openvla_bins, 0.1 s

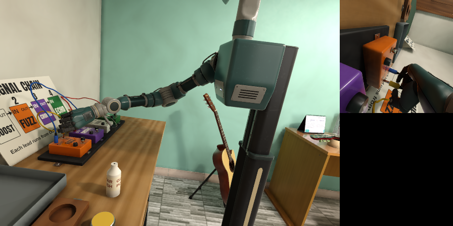R -444 63 746, -95 30 4, 4 27 -96, 9, tips 18 30 106, 18 64 108, 6 43 73, -10 40 65, -22 39 59. Base. Camera 399, 12 -96 -26

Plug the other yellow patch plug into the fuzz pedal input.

128 125 127 128 128 128 19 128 128 128 128 128 128 128 128 128 128 128 128 128 128 128 128 128 128
